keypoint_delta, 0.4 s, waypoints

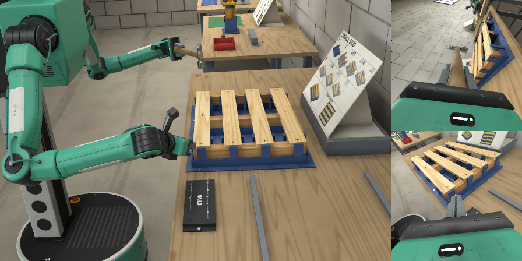R -52 610 1125, 53 46 71, 81 0 -59, 2. L -97 529 1904, 39 -15 -91, 5 99 -14, 32. Base. Camera 749, -3 45 89, 100 6 0

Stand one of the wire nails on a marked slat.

R523501639468500515479500516 L500501500499463504503527496 B500500500
